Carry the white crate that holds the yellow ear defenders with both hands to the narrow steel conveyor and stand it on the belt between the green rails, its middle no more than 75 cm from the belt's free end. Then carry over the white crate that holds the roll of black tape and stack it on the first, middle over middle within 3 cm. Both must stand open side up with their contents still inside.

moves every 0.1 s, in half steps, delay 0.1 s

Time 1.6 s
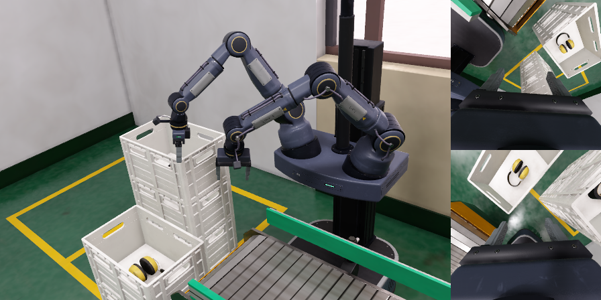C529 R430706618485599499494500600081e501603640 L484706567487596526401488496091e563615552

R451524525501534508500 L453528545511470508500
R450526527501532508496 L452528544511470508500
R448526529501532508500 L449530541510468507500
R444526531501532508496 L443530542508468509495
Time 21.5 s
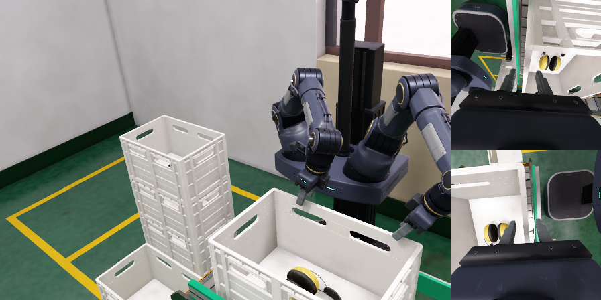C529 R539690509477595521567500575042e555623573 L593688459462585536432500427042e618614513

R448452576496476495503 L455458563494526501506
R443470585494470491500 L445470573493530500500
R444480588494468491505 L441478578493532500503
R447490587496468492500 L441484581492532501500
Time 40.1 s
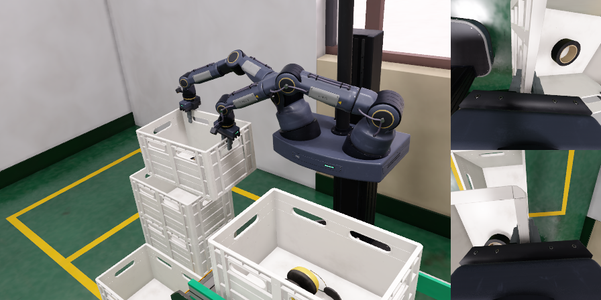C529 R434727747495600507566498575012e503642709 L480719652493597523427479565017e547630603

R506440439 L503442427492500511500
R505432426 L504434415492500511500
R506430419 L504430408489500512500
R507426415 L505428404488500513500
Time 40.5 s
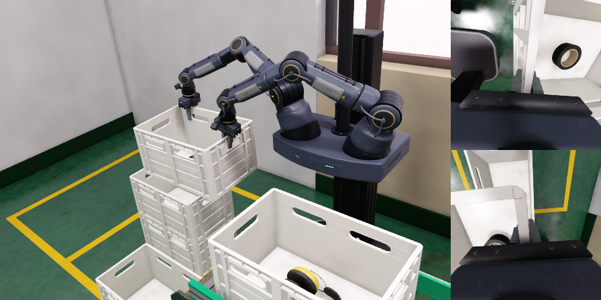C529 R435716732494600507566498575012e508627707 L481709636491598517426482565016e550617597

R506426412496502502500 L505428404487500510500
R506428412 L505428404487500510500
R509428412 L504428405489500512500
R508428413 L505430406489500512500
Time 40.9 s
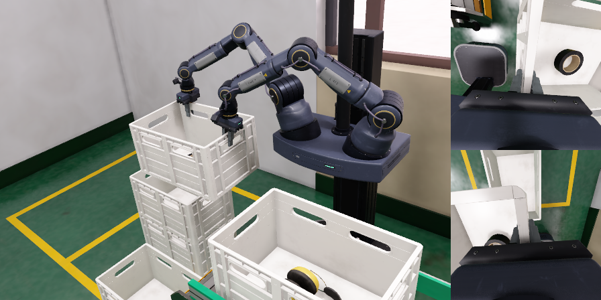C529 R437702713494600507567499575012e511611701 L483696616488599506426487565015e556604589

R507428410 L505428406488500513500
R507428410 L507430408488500513500
R509428412 L509430409489500512500
R511430413 L509428412489502512500
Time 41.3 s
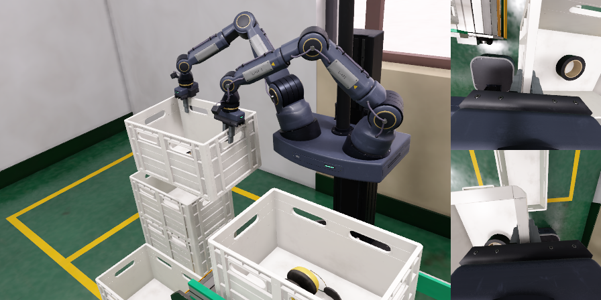C529 R439688693493599508566499575012e514598692 L484682595485599496425491566014e563594582

R511432413493504502500 L506428412489502512500
R512430411 L507430410488502513500
R513428410 L510432410488502513500
R513430412 L512434411486502512500
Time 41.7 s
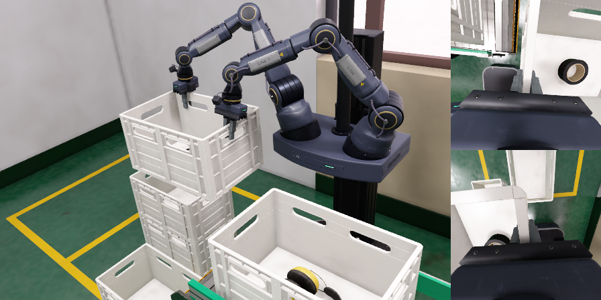C529 R441675674492599506567501574012e517588681 L486668575483598487425496566013e570587575

R513430412e513464442 L511434413486502512500
R516430409 L512432411488502513500
R519430409 L515430411488502513500
R519432412 L515432414488504516500
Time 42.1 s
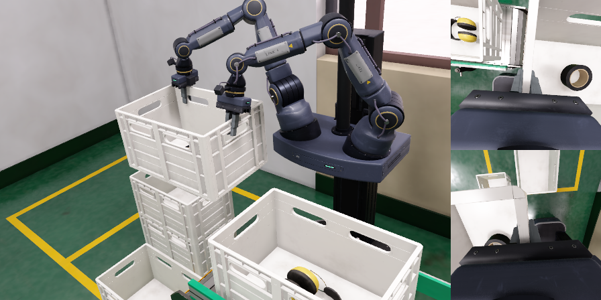C529 R444662655493600506567500575012e521579668 L488655555480595477425500566012e576582569

R522424411 L517432415488502516500
R525424411e531472413 L519432414488504516500
R529428409 L523432412486504515500
R533434412494504501500 L528436416486504515500
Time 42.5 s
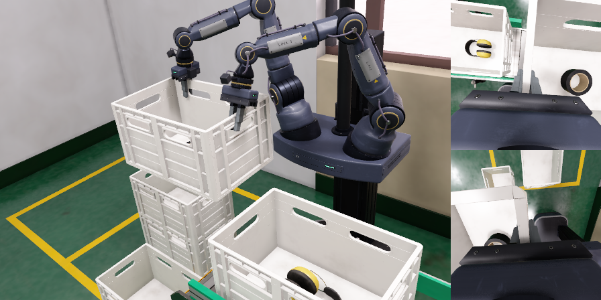C529 R448648636493600507567499574012e527572650 L492641535473592470425500566011e584578563

R535436414 L531438418488504513500
R543444413e532492461 L538448416488504513500
R550454407494504501500e534494468 L545456414489504512500
R557462408e534496465 L551464413489504512500
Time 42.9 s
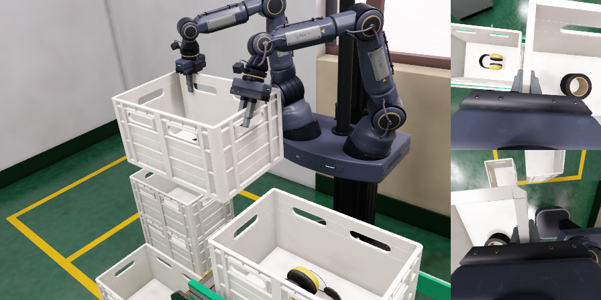C529 R457637617493600506567500574012e535570638 L500630516468588465425500567012e594575557

R559468409e535498466 L555472417491504508500
R559474409 L555478417493504510500
R561480409 L558482416
R563484410 L560486417494504508500
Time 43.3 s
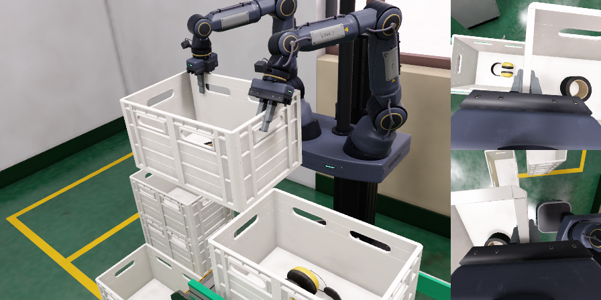C529 R469632598494600506567500574012e543569630 L512625496465585461426499567012e604573550

R562486411 L560488420495504506500
R562490411 L562490421
R562492411 L562494421496504505500
R563494413 L563496423
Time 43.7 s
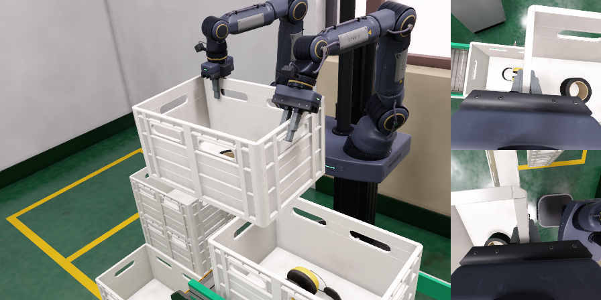C529 R483631578494600506567499574012e550571621 L526624476464584460425500567012e611573545

R565496414 L563498423
R563496413 L563498423
R563498413 L563500423
R563498417 L561500426498504503500
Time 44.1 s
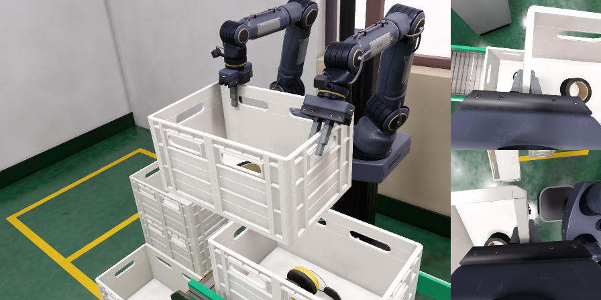C529 R498632559494600506567499575012e557574611 L540625457463584459425499566012e615575540

R563498417 L561500426
R561498416 L561500426
R562500414 L561500423
R561500416 L559502425
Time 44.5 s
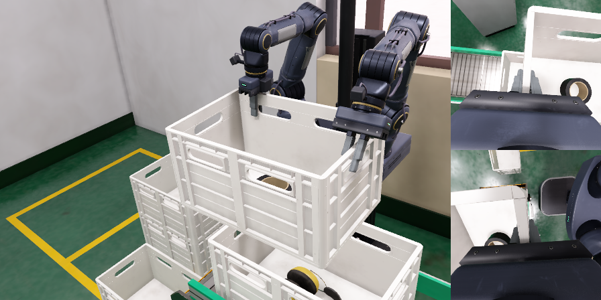C529 R512634541495600506567499575012e562579601 L555627439463583459425500566012e616578532

R560498417 L560500427
R555500424e516538449 L553500433
R550502430 L549502439498504503500
R535508446 L537512455
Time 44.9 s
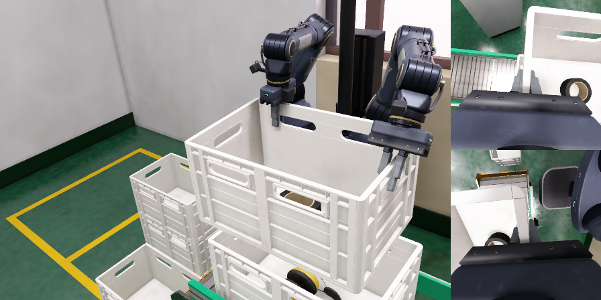C529 R526636523495600506567499575012e565586590 L569629421463583459425500566012e615584522

R525514461495504504500 L524516471
R512514481495504504500 L508518489
R501510496 L498514503
R496502502 L493506510
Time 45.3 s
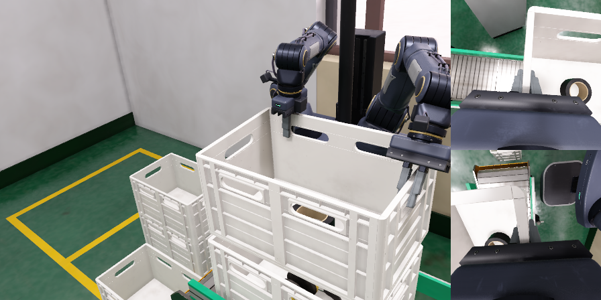C529 R531641516495600506566499575012e566591584 L574633414464583458425500566012e615589515

L493498510
hold
R494488501
R494490501 L491496508
R493502502495504506500 L484506505
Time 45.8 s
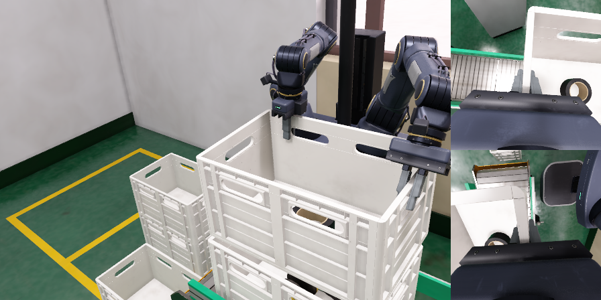C529 R531642516495600506566499575012e567591584 L574635414464583458425500566012e615589515

R493514502 L474518501498506506500
R493518502 L479524502498504506500
R495516504498502506500 L488520503
R496510505 L495512506498500503500
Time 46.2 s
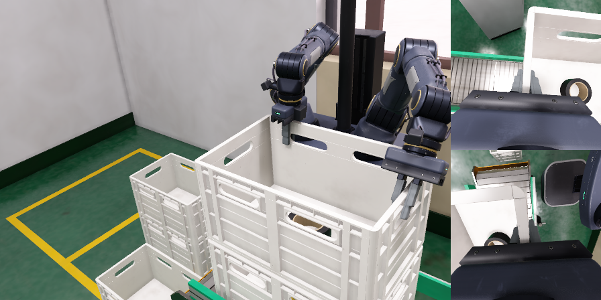C529 R531647516494600506568500574012e568592584 L572640413462583459426499567012e615590514

R496504505498500503500 L495504506
R498502503 L495502506499500502500
R499502502499500502500 L498502506500500500500
hold
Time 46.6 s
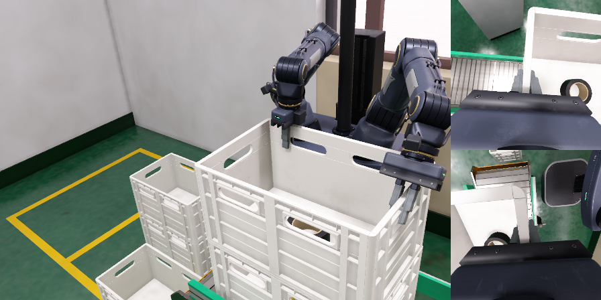C529 R530649516494600506568500574012e569592584 L571642413461582458426500568012e615590514

hold
R500496503
hold
L500494503500500500500
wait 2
L501494506
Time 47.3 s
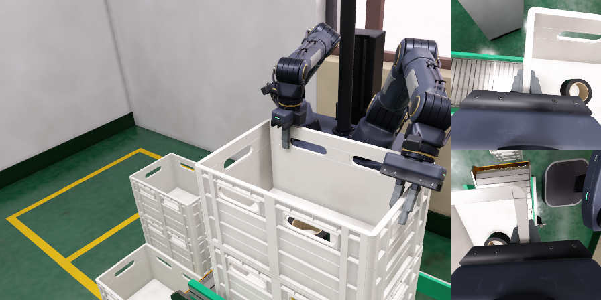C529 R530650516494600505568500574012e569592584 L571642413461582458426500568012e615590514

L501492506
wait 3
R500496503500500500530 L501494506500500500530
R500500503 L499498504
L498500506501500498500
R499496504
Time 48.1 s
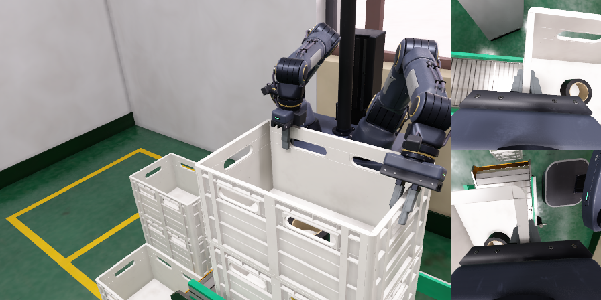C529 R530650516494600505568500574012e569592584 L571642413461582458426500568013e615590514

R499496504500500500534 L501500506501500498530
hold
hold
hold
